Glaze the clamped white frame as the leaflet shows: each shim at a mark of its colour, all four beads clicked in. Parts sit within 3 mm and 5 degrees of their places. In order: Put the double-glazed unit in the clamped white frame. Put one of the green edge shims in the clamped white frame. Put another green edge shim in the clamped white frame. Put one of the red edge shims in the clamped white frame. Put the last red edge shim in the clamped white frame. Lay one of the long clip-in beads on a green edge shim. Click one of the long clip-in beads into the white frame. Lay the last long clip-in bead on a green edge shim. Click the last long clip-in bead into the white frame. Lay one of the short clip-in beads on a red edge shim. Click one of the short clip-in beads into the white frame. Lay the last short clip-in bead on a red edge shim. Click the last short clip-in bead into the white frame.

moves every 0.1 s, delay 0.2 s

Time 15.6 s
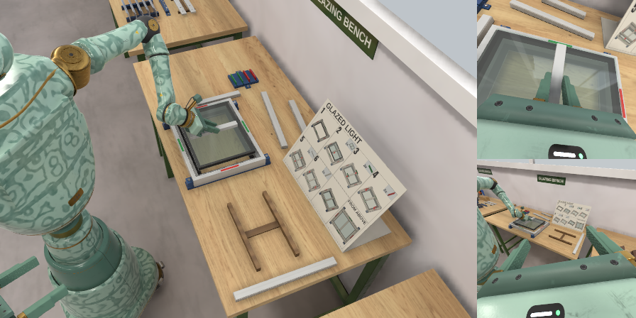C549 R408675334567518572574471439110e309699309 L478766520572564527536498407022e421681554

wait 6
L498495499
hold
hold
L499496499500500499500
hold
L498497500
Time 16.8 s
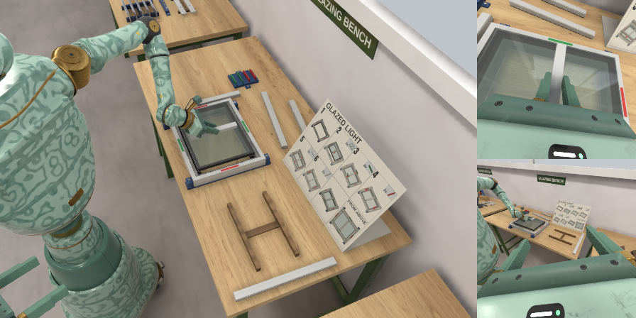C549 R408675334567518572574471439110e309699309 L478767520572564527536498407022e421681554

L498498501501500498500
L498502501
L499506500
L498508500
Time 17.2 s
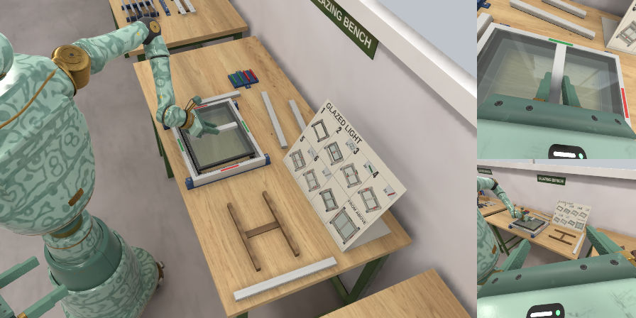C549 R408675334567518572574471439110e309699309 L478768520573562527536498407022e421682553

L498508499
L498507499
L498504499
L498501499
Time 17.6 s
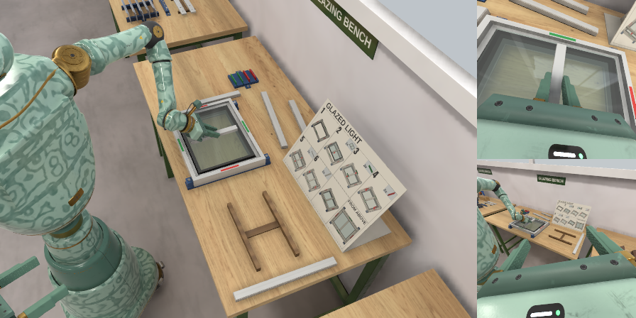C549 R408675334567518572574471439110e309699309 L479773520573563528536499407022e424684551

hold
hold
hold
hold
hold
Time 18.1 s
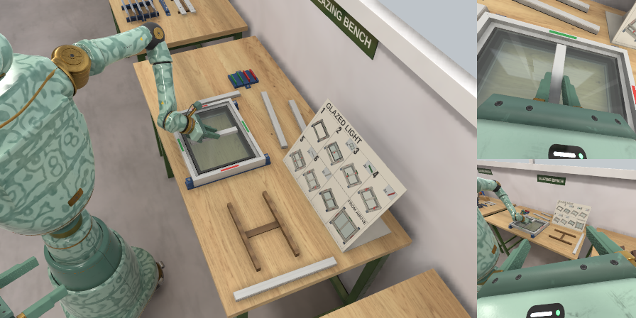C549 R408675334567518572574471439110e309699309 L478773520573563528536499407022e424684550

L499496500
hold
hold
L499496499
L498496499
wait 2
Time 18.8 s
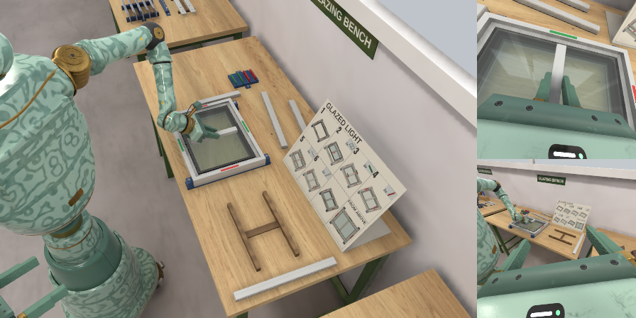C549 R408675334567518572574471439110e309699309 L478773520573563527536499407022e424684550

hold
hold
L500499500500500500512
hold
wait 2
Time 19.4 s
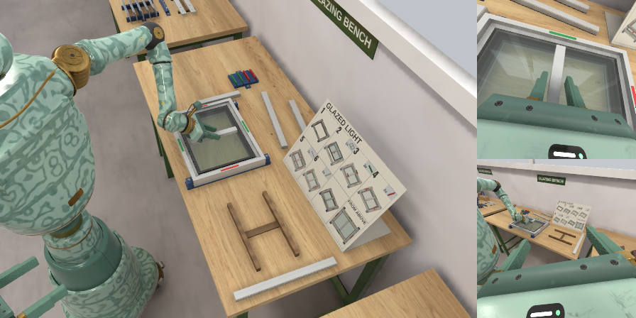C549 R408675334567518572574471439110e309699309 L478773520573562527536498407034e424684550

L499499500
L500494500
L500486500500500500488
L500478500
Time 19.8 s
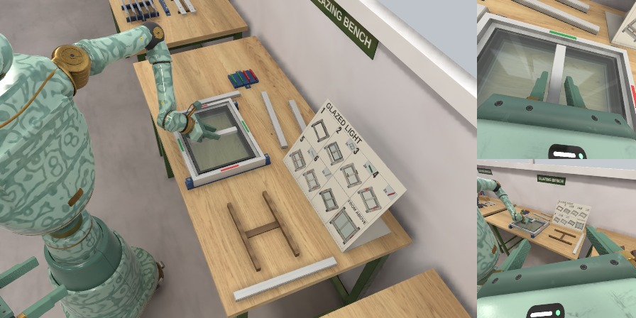C549 R408675334567518572574471439110e309699309 L478772520573563528536499407034e423684551

L501473500
L500476500
L500485500
L500493500
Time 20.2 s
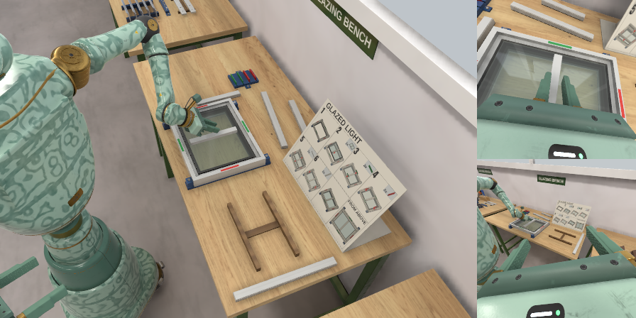C549 R408675334567518572574471439110e309699309 L478763520573563527536499407022e419679555

hold
hold
hold
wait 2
L501501501
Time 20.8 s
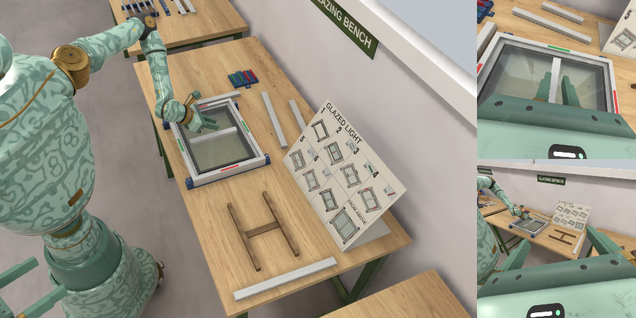C549 R408675334567518572574471439110e309699309 L478761520573563527536499407022e418679556

hold
hold
hold
B501503500
B504512500
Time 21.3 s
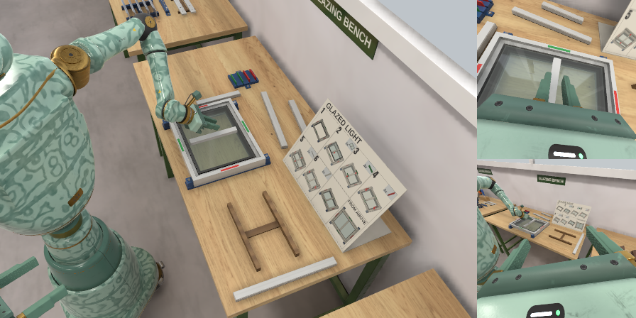C549 R408675334567518572574471439110e309699309 L479761520573563527536499407022e418679556

B507524500
B511536500
B514546500
B517555500
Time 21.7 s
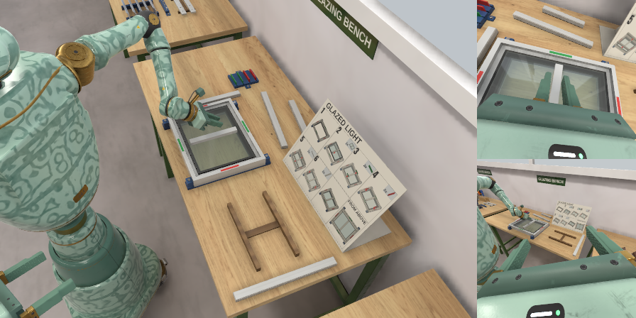C549 R414675340567518572574471439110e316699316 L485761527573562528536499407022e424679563

B518559501
B519561501
B518559500
B516553500
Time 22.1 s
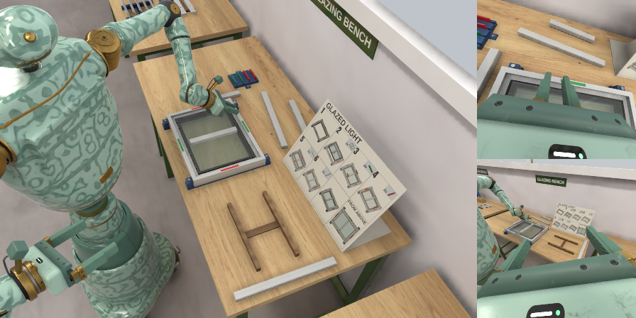C549 R431675360566518573574471439110e333699335 L502761547573563528536499407022e441679582

B515547500
B512537500
B507524500
B503512501
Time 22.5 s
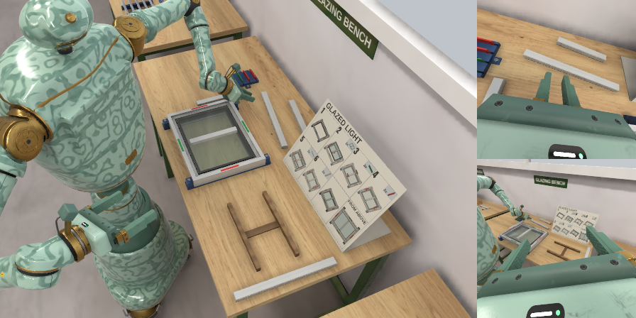C549 R446675376566518572574471439110e347699350 L516762563573563527536498407022e455679597

hold
hold
hold
hold
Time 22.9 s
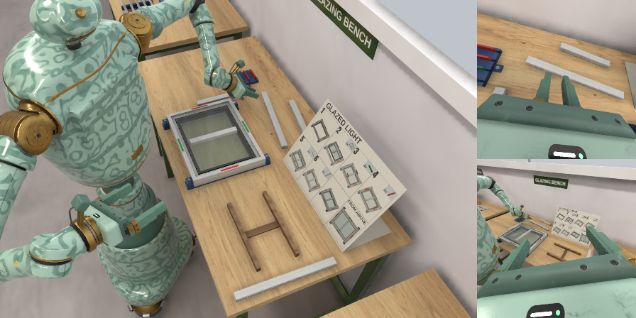C549 R447675378566518573574471439110e349699353 L517761565573562528537499407022e457679600

hold
hold
hold
hold
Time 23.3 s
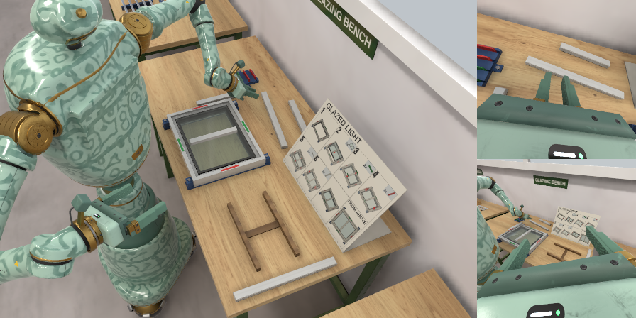C549 R447675378566518573574471439110e349699353 L517761565573563528537499407022e457679600

hold
L499500507500495500500
L497499514500489501500
L496499521500482501500
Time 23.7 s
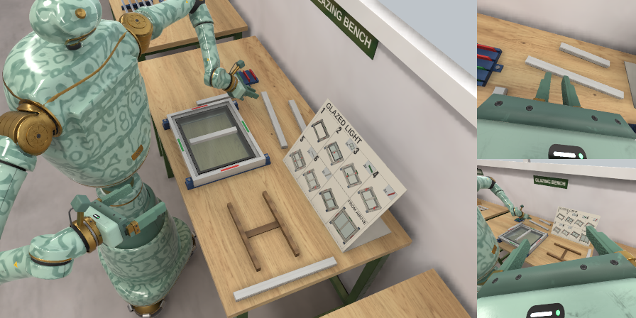C549 R447675378566518573574471439110e349699352 L517761566572563530539498408022e457679600

L495499527499476501500
L494499531499473502500
L493499531499473502500
L493499531499473501500
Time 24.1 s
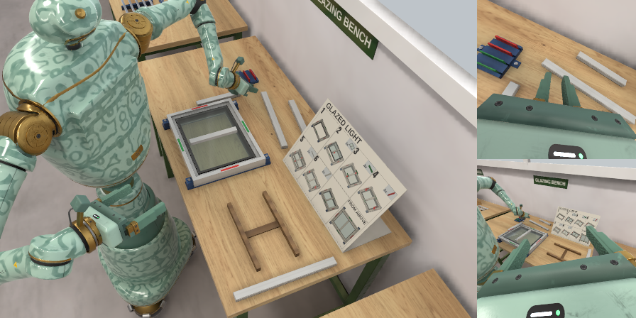C549 R447675378566518573574471439110e349699352 L515761576558565549566499424022e458679599

L493499530499473501500
L493498530499473501500
L492498529499472501500
L492499528498473501500
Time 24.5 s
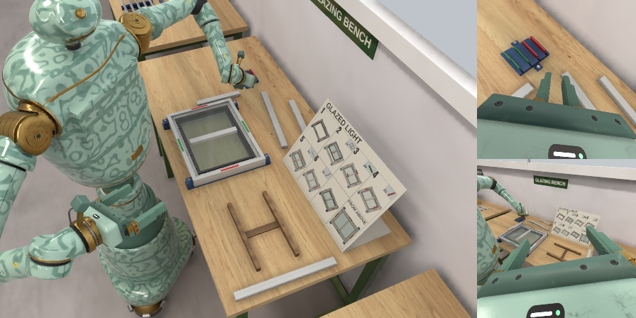C549 R447675378566518573574471439110e349699352 L513761589534567566589499455022e459679598

L492499528498473501500
L492499528498473501500
L492499527498473500500
L492498526498473500500
